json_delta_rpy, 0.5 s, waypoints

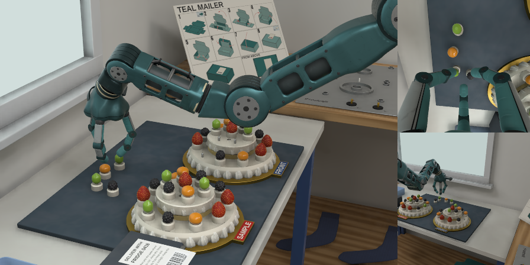R 630 237 102, 3 -1 -100, -99 16 -3, 34, tips 0 -26 153, 22 13 152, -22 13 153. Base. Camera -253 1100 684, 54 -74 -40, -81 -59 1

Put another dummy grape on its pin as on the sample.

{"arm": {"position": {"x": 17.0, "y": 28.8, "z": -21.1}, "rotation": {"roll": 1.0, "pitch": 1.5, "yaw": 5.6}, "thumb": {"thumb_x": 0.0, "thumb_y": 0.4, "thumb_z": 0.0}, "index": {"index_x": -0.1, "index_y": 0.0, "index_z": 0.0}, "middle": {"middle_x": 0.1, "middle_y": 0.4, "middle_z": 0.0}}, "base": {"forward": -0.2, "left": 0.0, "turn_left": 0.0}}
